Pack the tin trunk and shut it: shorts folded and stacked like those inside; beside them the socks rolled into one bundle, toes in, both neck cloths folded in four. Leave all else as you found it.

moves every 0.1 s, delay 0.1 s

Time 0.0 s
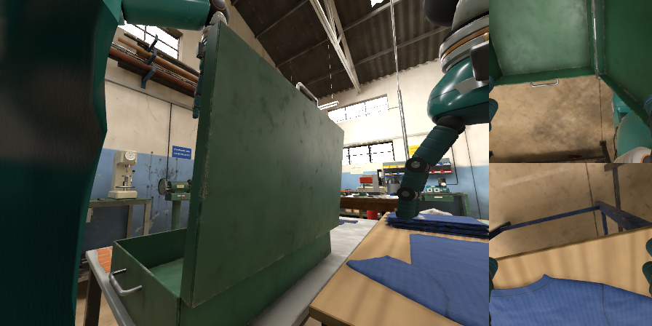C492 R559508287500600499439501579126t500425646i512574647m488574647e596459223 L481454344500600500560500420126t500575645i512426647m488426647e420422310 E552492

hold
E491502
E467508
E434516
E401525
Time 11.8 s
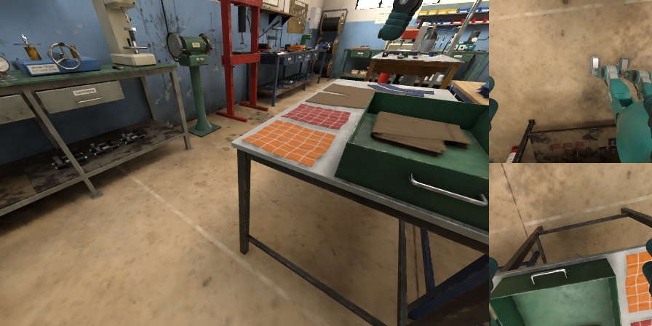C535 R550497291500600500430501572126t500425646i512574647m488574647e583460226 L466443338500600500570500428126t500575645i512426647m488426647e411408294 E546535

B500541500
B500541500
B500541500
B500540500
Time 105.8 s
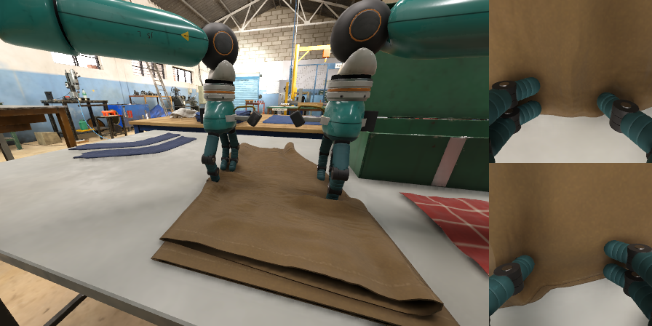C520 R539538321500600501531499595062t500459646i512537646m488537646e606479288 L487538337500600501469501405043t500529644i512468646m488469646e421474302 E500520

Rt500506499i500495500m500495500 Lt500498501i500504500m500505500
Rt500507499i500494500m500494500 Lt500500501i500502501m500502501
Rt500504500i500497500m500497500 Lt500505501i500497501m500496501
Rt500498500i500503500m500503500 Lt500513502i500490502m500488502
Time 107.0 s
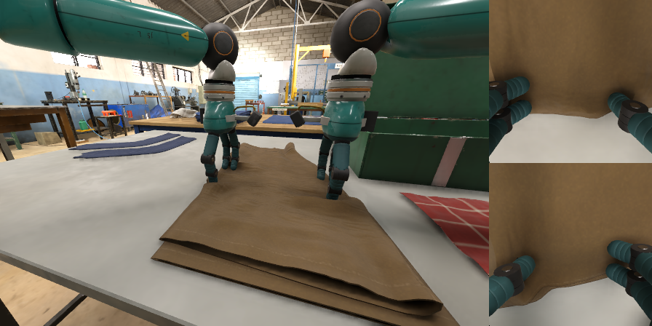C520 R539538321500600501531499595064t500459645i512540646m488540646e606479288 L488538337500600501469501405069t500543645i512456647m488456647e421474302 E500520

Rt500496500 Lt500502500
Rt500494500i500504500m500504500 Lt500505500i500496499m500496499
Rt500494500m500503500
Lt500504500i500497500
Rt500496500 Lt500503500i500499500m500499500
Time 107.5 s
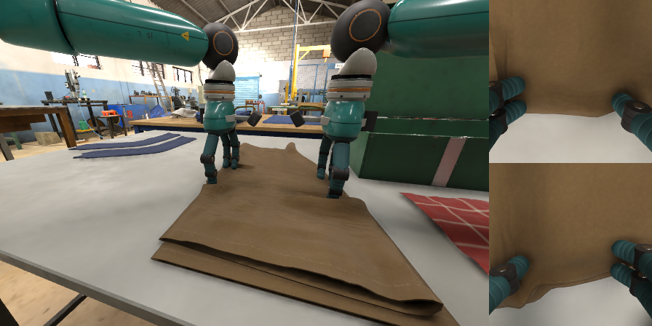C520 R539538321500600501531499595074t500453646i512544646m488544646e606479288 L488538337500600501469501405077t500546645i512452646m488452646e421474302 E500520

Rt500495499i500503500m500503500 Lt500505500i500497501m500497501
Lt500506500
Rt500497500
Rt500501500 Li500499500m500499500
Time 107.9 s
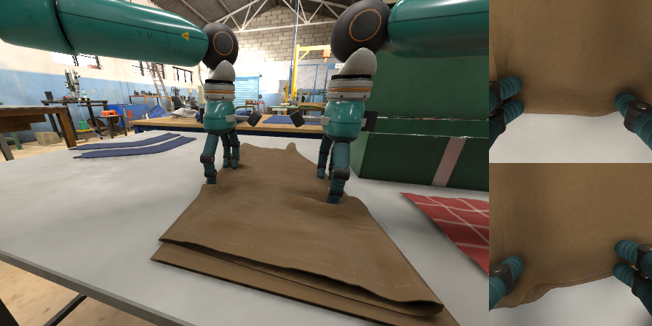C520 R539538321500600501531499595082t500448645i512547646m488547646e606479288 L488538338500600501469501405082t500549646i512450647m488450647e421474302 E500520

Rt500503500 Lt500497500i500502500m500502500
Rt500503500 Lt500491500i500507500m500507500
Lt500485499i500511500m500511500
Lt500486499i500511500m500511500
hold
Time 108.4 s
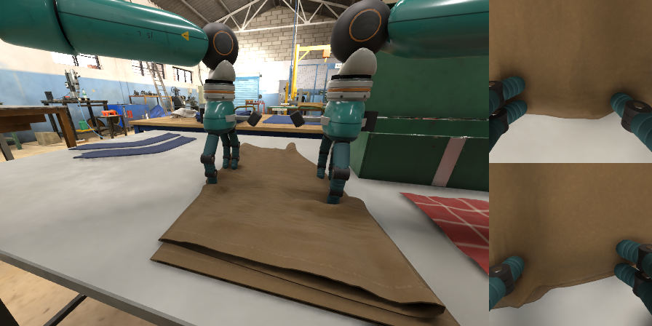C520 R539538321500600501531499595081t500450645i512547646m488547646e606479288 L488538337500600501469501405071t500542646i512454647m488455647e421474302 E500520

Lt500492499i500509499m500509499
R500498500t500501500 L500499500t500495499
R500494500500502500500 L500493500500498500500t500503500i500501500m500501500
R500488500500504500500t500501500i500499500m500499500 L500486500500496500500t500509501i500496500m500495500e498489500
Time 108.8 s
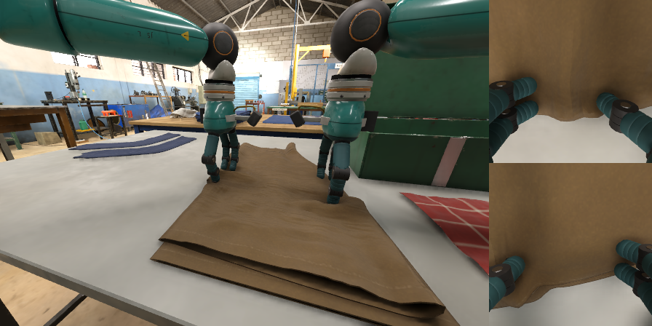C520 R539538321500600501531499595080t500450645i512547646m488547646e606479288 L488538337500600501469501405050t500531644i512464646m488465646e421474302 E500520

R500484500499505500500 L500482500499493500500t500517502i500488501m500488501
R501483500499508500500t500502500i500498500m500498500 L500483501499490500500t500507501i500496501m500495501
R501486501499511501500i500499500m500499500 L500487501499487500500t500508500i500494500m500494500
R500490500500513501500i500498500m500499500 L500492501500484500500t500503500
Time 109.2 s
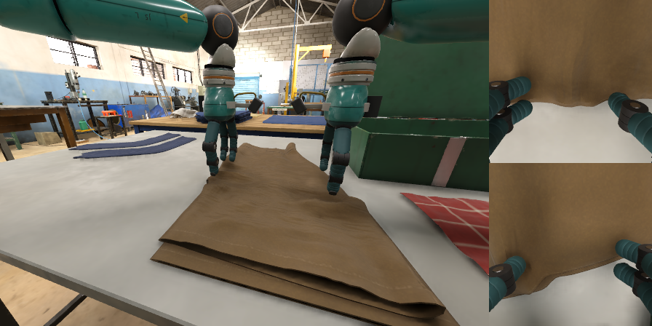C520 R539532321500600500539500592078t500451645i512547646m488547646e606476288 L488531337500600500479500402070t500544646i512457647m488457647e421470303 E500520

R500495500500515500500i500499500 L500496500500483500500
R500498500500515500500i500499500m500499500 L499498500500483499500i500499500m500499500
R500500500500515501500t500504500i500496500m500496500 L499499501500483499500
R500500500500515501500t500501500i500499500m500499500 L499500501500483500500t500499500i500501500m500502500
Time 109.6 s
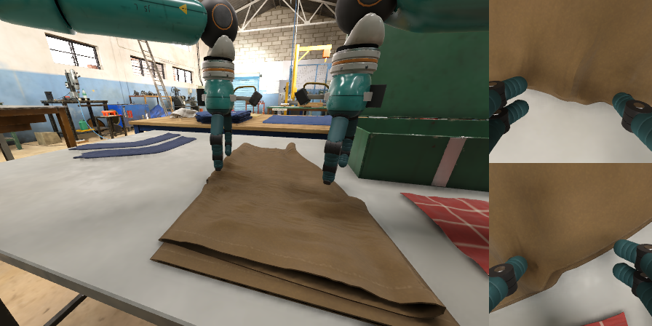C520 R539529321500600500557500582076t500453645i512546646m488546646e606475288 L487529338500600500503500400075t500547646i512454647m488454647e421469302 E500520

R500500500499515501500 L500500500500483500500t500495500i500504500m500504500
R500500500499515500500t500500501m500500501 L500500500500483500500t500499500i500501500m500501500
R500500500500515500500m500499500 L500500501500484500500i500501500
R500500501500515501500t500501500i500499500 L500500501500484500500t500501500m500500501
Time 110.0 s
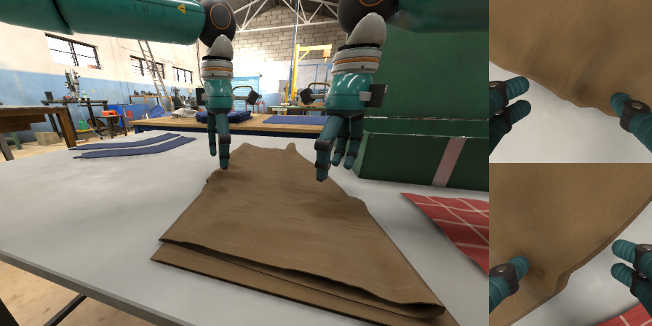C520 R539529321499600500574501567073t500454645i512544646m488545647e606476288 L487529338501600499529499404071t500544646i512456647m488457647e421469302 E500520

R501500500500515501500 L500500501500483500500m500501500
R501499500500515500500m500499500e502497499 L499500501499483499500t500499500i500501500
R500499500500515500500t500501500 L499500500499483499500t500495500i500504500m500504500
R500500500500516500500t500502500i500498500m500499500 L499500500500483500500t500499500i500501500m500501500
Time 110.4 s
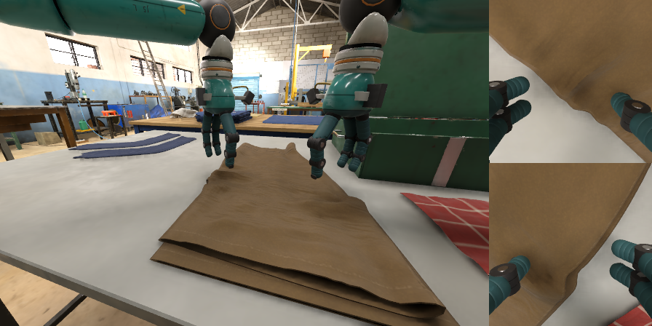C520 R539529321498600500588502548071t500455645i512544646m488543647e607476288 L487529338502600499552498415071t500545646i512456647m488457647e421470302 E500520

R501500500500516501500t500506500i500496500m500496500 L500500501500483500500
R501500500500515501500t500501500i500499500m500499500 L500499501500483500500t500500499i500501500
R500500500499515501500 L500499500500483500500i500501500
R500500501499515500500t500499500i500500501 L499500500500483500500t500499500m500501500
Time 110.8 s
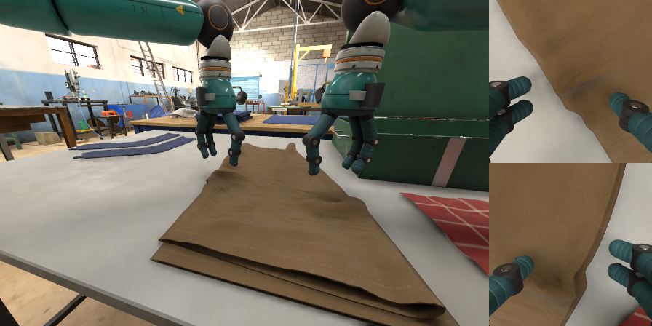C520 R539529321497600501596502526066t500459645i512541646m488541647e607476287 L487529339502600499572497431068t500543646i512458647m488458647e420470302 E500520

R500501501500515500500 L499502501500483500500
R500503500500515501500t500501500i500499500m500499500 L500504501500483500500t500499500
R501505500500515501500 L500506500500484499500
R501506500500514501500 L500507500499485499500
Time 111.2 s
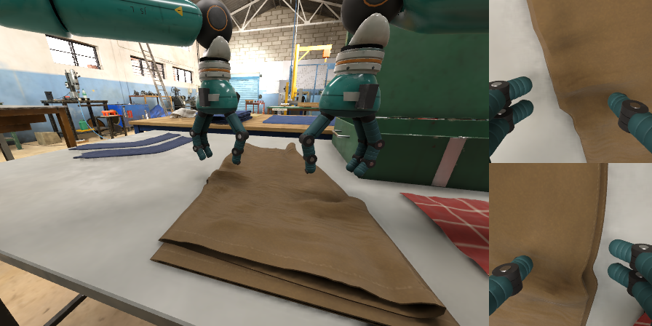C520 R539529321497600501600503504067t500458645i512541647m488541647e608477287 L487529339503600499587497452067t500542646i512459647m488459647e420470302 E500520

R500507500500511501500 L500507500499488500500
R500506500500507500500 L500505500500492500500
R500503500500503500500 L500503500500496500500
R500501500
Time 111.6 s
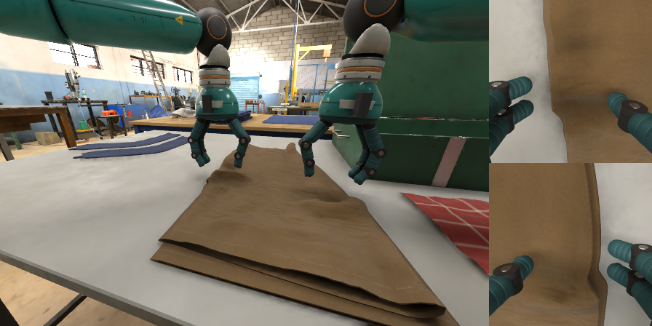C520 R539532321496600501599504487066t500458645i512541647m488541647e608478286 L487532339504600498595496468066t500542645i512459647m488459647e420472302 E500520

hold
hold
R500501500t500502500i500499500m500499500 Lt500498500i500501500m500501500
Rt500506500i500495500m500495500 L500501500t500494500i500505500m500505500
R499502500t500502500i500498500m500498500 L500503500500500499500t500497500i500502500m500502500
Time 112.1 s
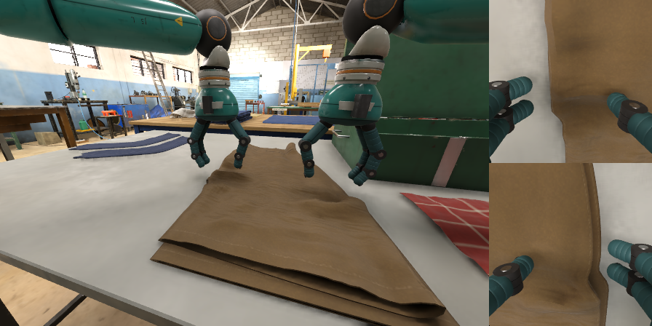C520 R539532321496600502599504487065t500458645i512541647m488541647e608478286 L487532339504600498595496469065t500541645i512459647m488459647e420472302 E500520

R499503501499500499500t500510498i500491499m500491499 L500504500t500489499i500509499m500509499
R500504501t500502500i500497500m500497500 L499503500t500498500i500503500m500503500
R500503501t500506500i500495500m500495500 L499503500t500494499i500505499m500505499
R500503500t500513498i500490499m500490499 L500503500t500487497i500511498m500511498
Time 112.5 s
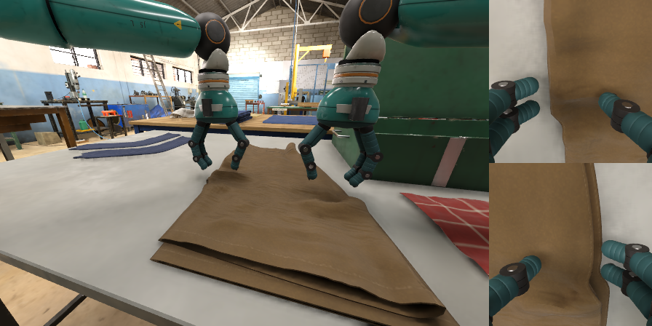C520 R539534322497600501599503487051t500466645i512534646m488534646e607479287 L487534339505600498595495469051t500533645i512465646m488465646e419473302 E500520

R499503500500500499500t500503500i500498500m500498500 L500503500500500499500t500498500i500502500m500502500
R499504500t500509498i500491499m500491499 L500503500t500492499i500507500m500507500
R499503501t500496502i500500501m500500501 L500503501t500503502i500498501m500498501
R500503501 L501503500t500503502i500500501m500500501
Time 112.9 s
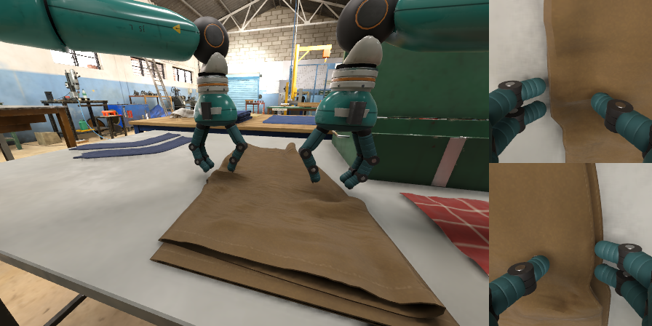C520 R539535322498600501599502487039t500473644i512529646m488529646e607480287 L486535339506600498595494469039t500527644i512471646m488471646e419474302 E500520

Li500499501
R500501500t500498500 L500501500t500503500
hold
hold
hold
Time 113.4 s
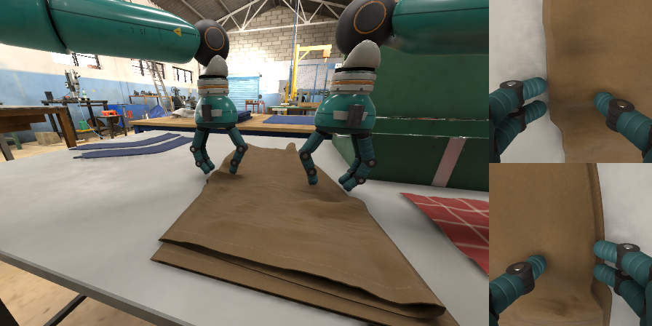C520 R539536322498600501599502487042t500470645i512528647m488528647e607480287 L487536339506600498595494469042t500530645i512471647m488471647e419474302 E500520

R500502500 L500502500
R500504500 L500504500
R500505500 L500505500
R500505500e499497501 L500505500
R500505500e499497501 L499506500
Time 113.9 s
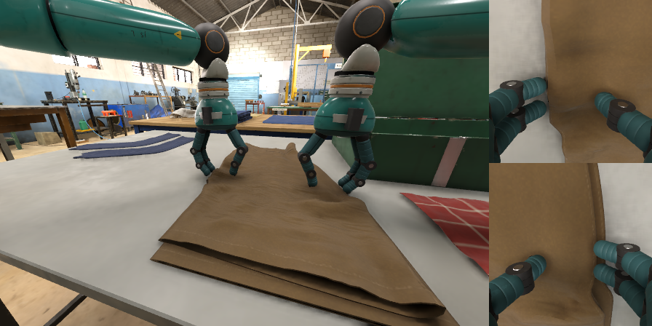C520 R539537322498600501599502487042t500470645i512528647m488528647e607481287 L487537339506600498595494469042t500530645i512471647m488471647e419475302 E500520

R500503501e500501500 L499505500
R500503500 L500503500
hold
hold
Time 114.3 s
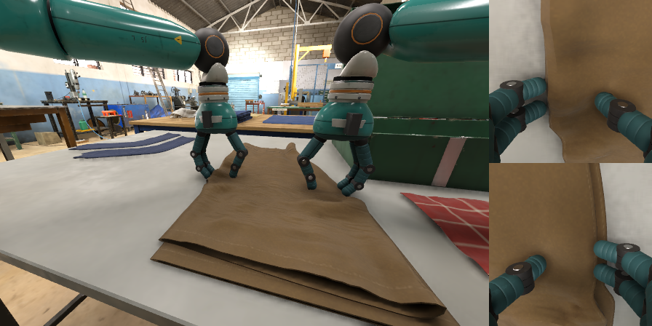C520 R539539322498600501599502487042t500470645i512528647m488528647e607481287 L487539339506600498595494469043t500530645i512471647m488471647e419476302 E500520

R500502500 L500502500t500500501
R501503500
Rm500501500
Ri500501500 Lm500501499
Rt500501500
hold
R500502500t500503500i500499500m500499500 L500503500t500499500
R499502500t500506499i500495499m500496499 L501503500t500494499i500505499m500503500
R498502500t500513497i500490498m500490498 L502503499t500487497i500510498m500509499
R497502501t500522492i500482495m500482495 L502502499t500478492i500517495m500516496
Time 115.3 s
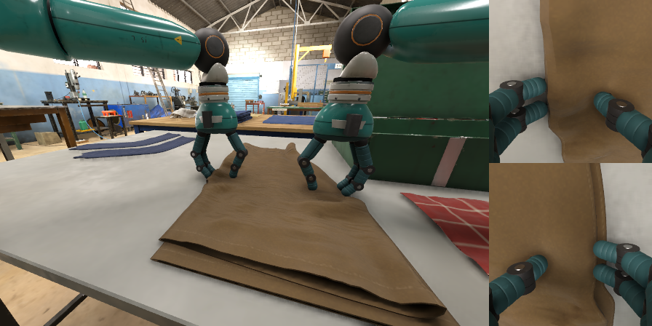C520 R539539322498600501599502487039t500472645i512527646m488527646e607481287 L487539339506600498595494469040t500529646i512471647m488472646e419476302 E500520

Rt500526489i500479493m500479493 L501502500t500471488i500522493m500522493
R498501500t500521491m500484495 L502501500500500500500t500477490
R499501500t500514495i500491498m500491498 L501501500t500486495i500510498m500510498
R499501500t500509498i500496501m500496501 L501500500t500493499i500503501m500504501
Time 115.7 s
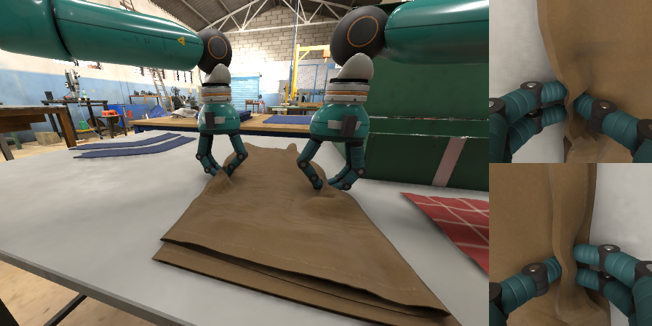C520 R537539322497600501599503487005t500488641i512510641m488509641e605481288 L488539338506600498595493469000t500509639i512491641m488491641e420476302 E500520

R499500500t500508498 L501500500t500496500i500502501m500502501
R498501500t500508498 L502501499t500497500i500501501m500501501
R498501500t500509497i500494498m500494499 L503501499t500497500
R498501500 L503501499t500498500i500501501m500501501
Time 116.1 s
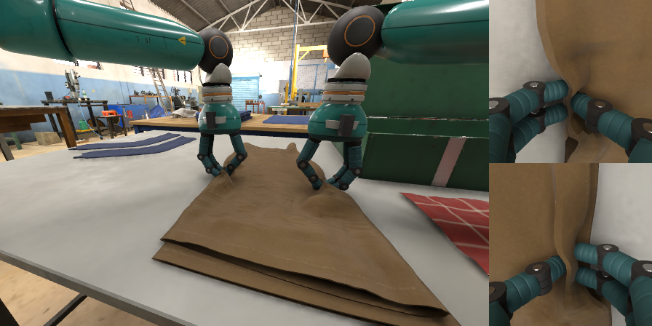C520 R536539322498600501599502487005t500489642i512510644m488510644e605481288 L489539338506600498595494469001t500509641i512491643m488491643e420476302 E500520

R497502500t500511495i500491497m500492497 L503502499t500496499i500504500m500503500
R497502500t500516492i500487495m500488495 L503502499t500490496i500508498m500508498
R497502501t500519490i500485494m500485494 L503502499t500487494i500511496m500510496
R497502501t500521489i500483493m500483493 L503502499t500482490i500515494m500514494
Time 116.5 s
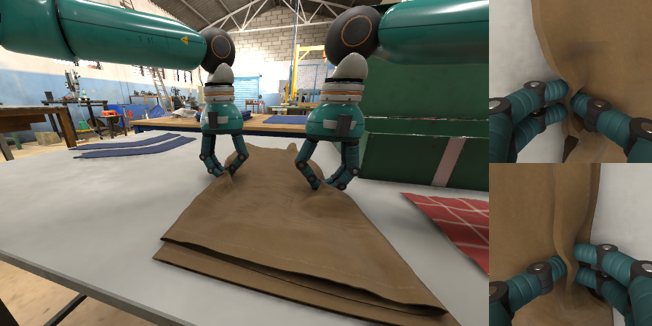C520 R536539322498600501599502487003t500490642i512509644m488510644e604482289 L490539338506600498595494469000t500508642i512491644m488491644e421476302 E500520

R497502500t500522488i500483492m500483492 L503502499t500480489i500517493m500516493
R497502500i500482492m500482492 L503502499t500479488i500518492m500517492
R497502501 L503502499t500478487m500517492
R498502501 Li500519491m500518492
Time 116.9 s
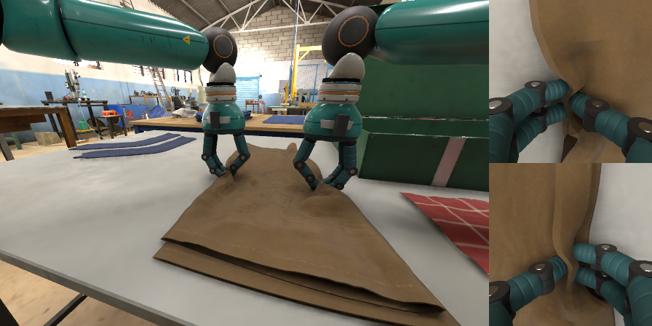C520 R535539323498600501599502487002t500490643i512509644m488509644e603482289 L491539338506600498595494469000t500507642i512491645m488492644e422476302 E500520

hold
R499502500t500523487
Lm500518491
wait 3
R500498500 L501498499
R500494500 L501494499499500499500
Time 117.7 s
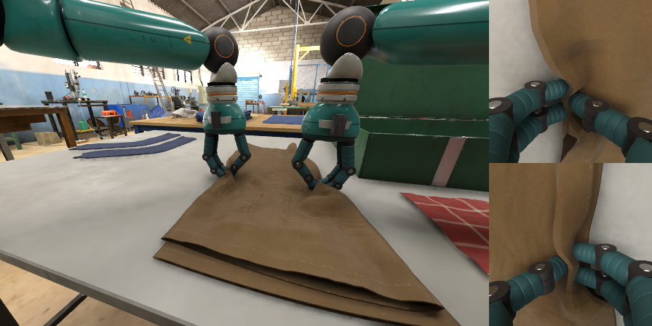C520 R534539323498600501599502487002t500490643i512509644m488510644e603482290 L491539338506600498595494469000t500507642i512491645m488492644e422476302 E500520

R500489500500501501500 L500489500
R501484500501501502500i500482491m500481491 L499485501500500498500t500478487
R501482500501501502500 L500482500500500498500
R501482499500501502500 L500482500499500498500
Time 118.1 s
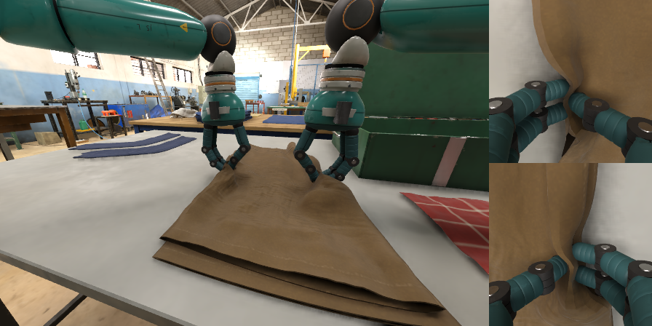C520 R534534323496600502599504485002t500490643i512509644m488509645e604480289 L491534337508600498595492469000t500507642i512491645m488492644e421474302 E500520

R501483499500501502500 L500483500
R501483500 L499484500499500499500
R501483500500500502500 L499483500500500498500
R501483500501501502500 L499483501500500498500
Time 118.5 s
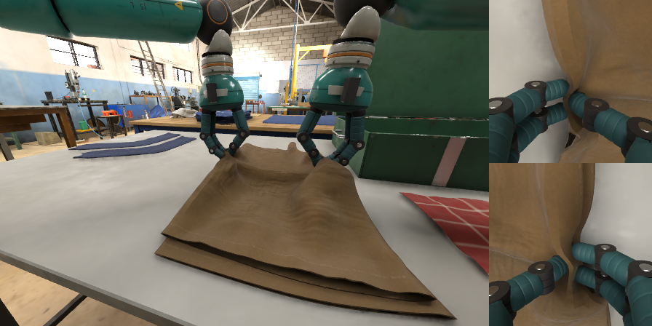C520 R535526322494600502599507484002t500490643i512509644m488509645e605477289 L491526337510599497595489469000t500507642i512491645m488492645e420471302 E500520

R501483500501501502500i500482491 L499483500499500498500
R501483500 L499483500
R500486499500500501500 L499487500499500499500
R500490499500501501500 L500491501
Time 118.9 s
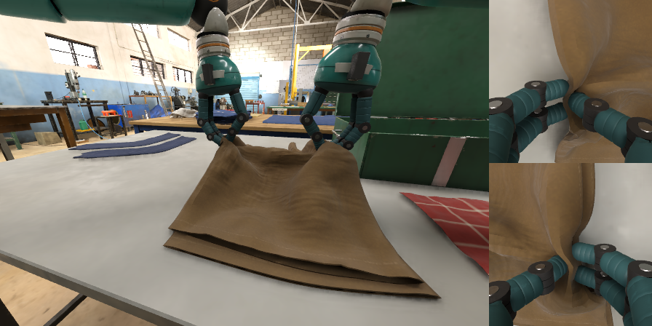C520 R535519323491600503598509484002t500490643i512509644m488509645e606474288 L490519337513599496594487470000t500507642i512491645m488492645e419468302 E500520

R501495500 L500495500
hold
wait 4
L500499500
R500495500501499500500 L500495500501500499500
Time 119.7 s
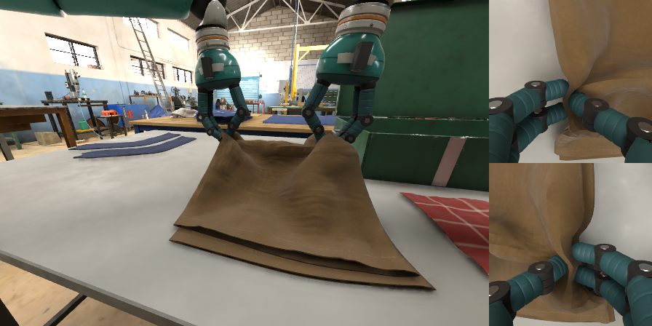C520 R535517322491600503598510483002t500490643i512509644m488509645e607472288 L490517338513599495594486470000t500507642i512491645m488492645e419467302 E500520

R500488500503499500500 L500489500503499499500
R500481500505498500500e502487499 L499482499505499499500
R500476500506497500500 L500477498505499498500
R500474499506497499500 L500474499506499498500
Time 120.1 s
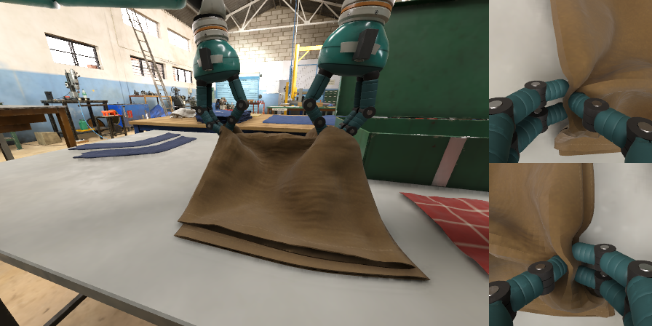C520 R535513323491599507598510485002t500490643i512509644m488509645e607470288 L490513338514599500594486470000t500507642i512491645m488492645e417465301 E500520

R500474500506498499500 L499475499506498499500
R500474501506498499500 L498475499506498499500i500520490
R499474501506497500500 L498475499505499498500
R498474502507497500500 L497475498505499498500
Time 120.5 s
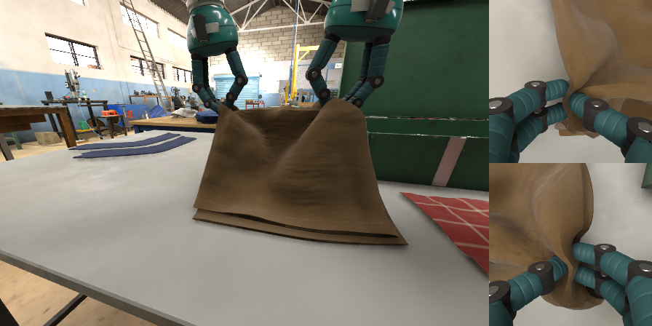C520 R535502323491598516599510489002t500490643i512509644m488509645e607464288 L490502337516598509595487471000t500507642i512491645m488492645e414459300 E500520

R498475503507497499500 L496475498506498498500
R497475504507497499500 L496475498507497498500e490485494
R496476504508497499500 L495476498508496499500
R495476505508496499500 L495476498508496499500
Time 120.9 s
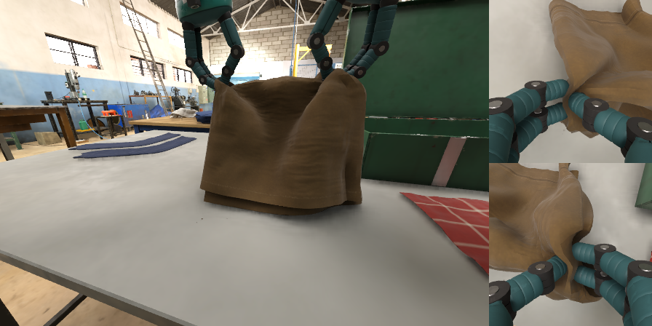C520 R534491325491596525599510495002t500490643i512509644m488509645e606459288 L489491337519597518595486473000t500506642i512491645m488492645e411454298 E500520

R495476505508496498500 L494477498508496498500
R494476507509496498500 L493476498509496498500
R494476507509496499500 L492476498509496499500
R494477507508496499500 L492476498508496499500
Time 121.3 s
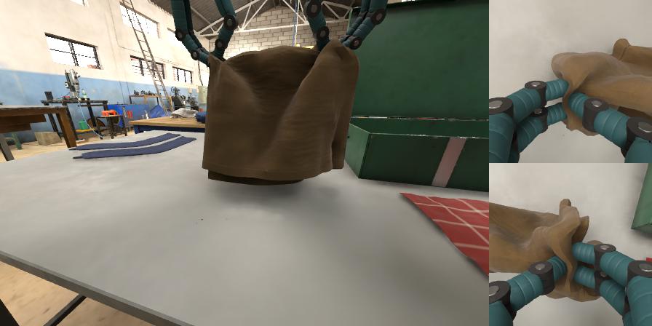C520 R532480327492593537600508502002t500490643i512508644m488509644e604454289 L486481336520593531596487477000t500506642i512491645m488492645e407449295 E500520

R494477508508497499500 L492476499508496498500
R494477509509497499500 L492477500508496498500
R494477509509496499500 L492477501509496499500
R494477509510496499500 L493477503509496499500
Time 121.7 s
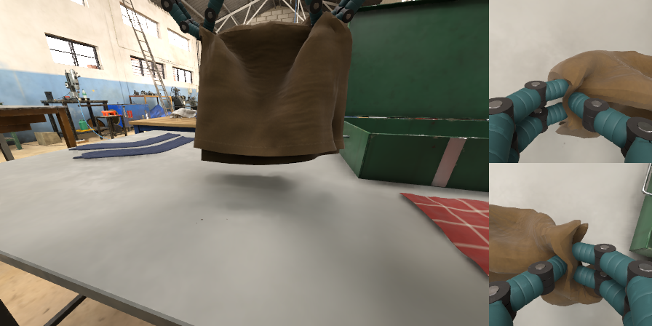C520 R529470331491587548599506508002t500490643i512508644m488509644e601450290 L483471336520588544597488481000t500506642i512491645m488492645e403445292 E500520

R494478509510497499500e496490500 L494478504510496499500
R494478510510498499500e496490500 L494478504510497500500
R495478510510498500500e496492500 L493477505510497500500
R494477510510498500500e497492500 L493477506511497500500
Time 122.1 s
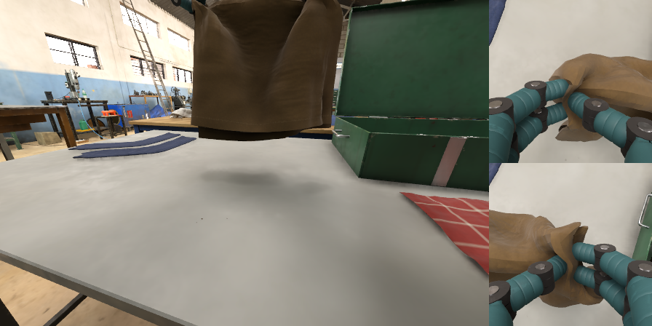C520 R527460336490580559599503514002t500490643i512508644m488509644e599446291 L480461338518580557598489485000t500506642i512491645m488492645e401441290 E500520

R494478510510498500500 L494478507510497500500
R494479511510497500500 L494478508510497499500
R495480511510497499500 L494480508510497499500
R496482509509498499500 L495482506509498500500
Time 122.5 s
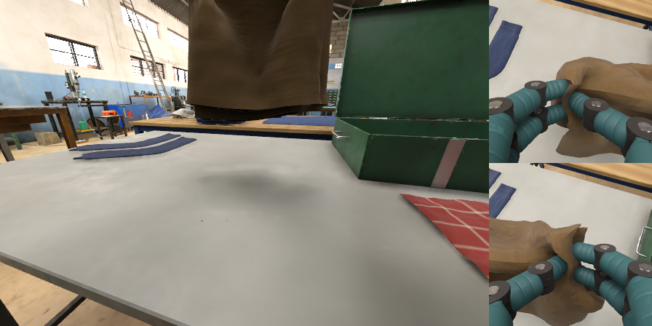C520 R524452341487570570598501517002t500490643i512508644m488509644e598444291 L477452341515571569599490488000t500506642i512491645m488492645e399438288 E500520

R497487506506499500500 L496487504506498500500
R499493503 L498493502
hold
R500500500501500500500
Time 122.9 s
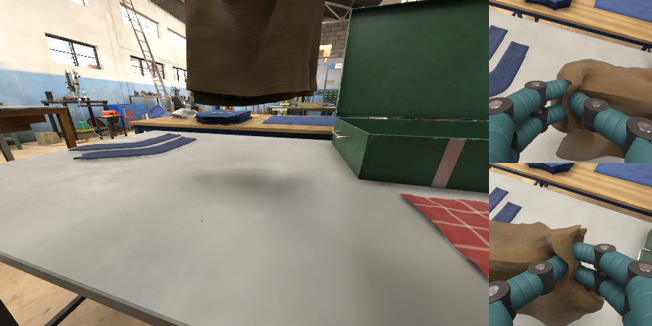C520 R523446344486564576598498519002t500490643i512508644m488509644e596442291 L475446344514564576599491490000t500506642i512491645m488492645e399437287 E500520

hold
hold
hold
hold
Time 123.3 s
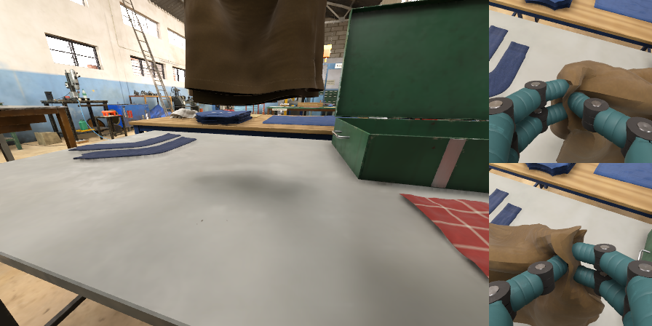C520 R522446344486563576598498519002t500490643i512508644m488509644e596443291 L475446344514564576599491490000t500506642i512491645m488492645e399437287 E500520

hold
hold
L500500500501500500500
hold
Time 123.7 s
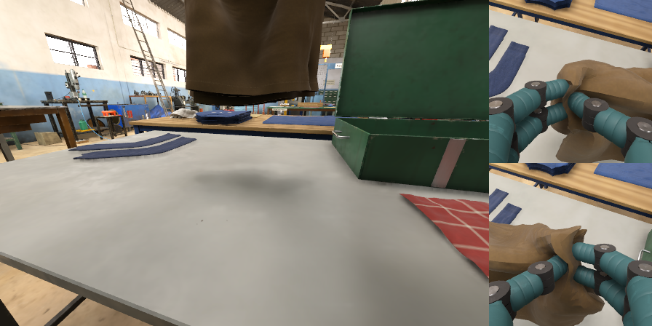C520 R522446344486563576598498519002t500490643i512508644m488509644e597443291 L475446344514564576599491490000t500506642i512491645m488492645e399437287 E500520

L500500500500500500500
hold
hold
B501498498
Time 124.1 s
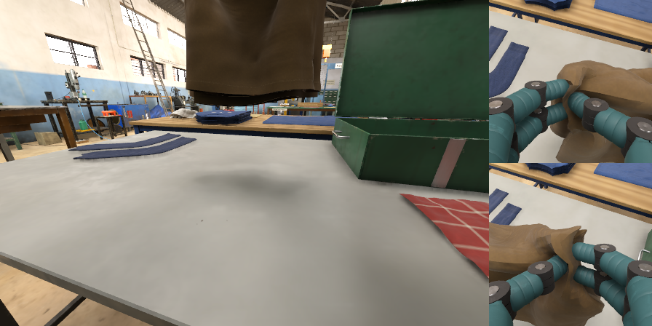C520 R522446344486563576598498519002t500490643i512508644m488509644e597443291 L475446344514564576599491489000t500506642i512491645m488492645e399437287 E500520

B502493494
B503488489
B504483485
B505478481
